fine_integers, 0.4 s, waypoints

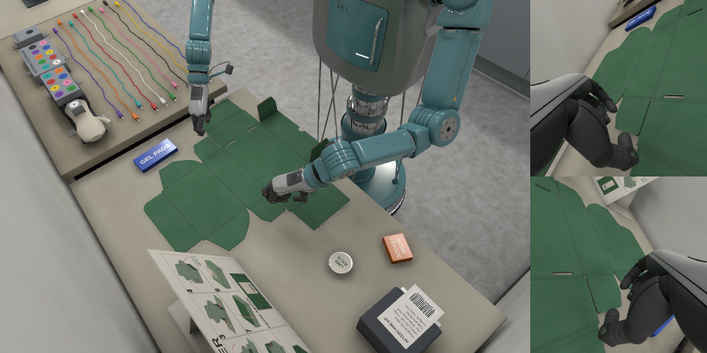R 566 -176 842, 9 7 -99, 76 64 12, 22, tips 17 21 106, 17 73 108, 6 44 74. L 567 181 842, 8 -8 -99, -76 64 -12, 22, tips 16 -21 106, 17 -73 107, 6 -43 75. Base. Camera 907 596 1700, -34 -48 -81, -75 65 -8
56622,-17608,84195,13046,27948,1623,2181,1665,2127,10603,1674,7257,10758,618,4359,7409,56711,18075,84183,-13010,28088,-1692,2212,1614,-2084,10607,1677,-7252,10719,616,-4341,7475,0,0,0

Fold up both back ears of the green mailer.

60965,-18172,81369,13024,27896,1702,2202,1675,2120,10596,1682,7296,10704,618,4405,7432,60998,18575,81332,-12985,28030,-1659,2220,1587,-2089,10645,1650,-7283,10682,616,-4365,7510,-2,20,-1
